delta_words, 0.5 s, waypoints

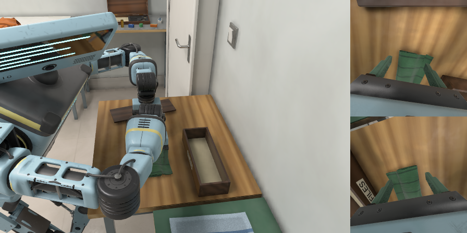R -60 724 720, 1 100 -1, -99 0 -15, 85. L -97 725 940, -1 100 0, 99 1 16, 85. Base. Camera 787, 2 59 81, 100 -3 0

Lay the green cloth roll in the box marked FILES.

R right 5 down 48 near 6 ccw 1 L right 5 down 48 near 5 B500500500
